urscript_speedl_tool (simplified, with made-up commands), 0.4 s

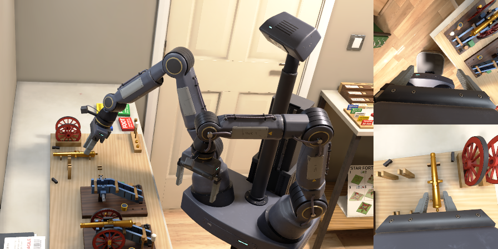R -227 1157 1696, -41 91 -12, -21 3 98, 36. L 163 957 1254, 0 100 0, -84 0 55, 110. Base. Camera 1208, 7 50 86, 99 -14 0

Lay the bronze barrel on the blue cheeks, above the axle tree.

right: speedl(in_tool([-0.016, 0.001, 0.032, 0.02, -0.02, 0.00]), a=5)
right: rq_move(171)
left: speedl(in_tool([0.000, 0.000, 0.000, 0.00, 0.00, 0.00]), a=5)
left: rq_move(0)
set_base([0.000, 0.000, 0.000])
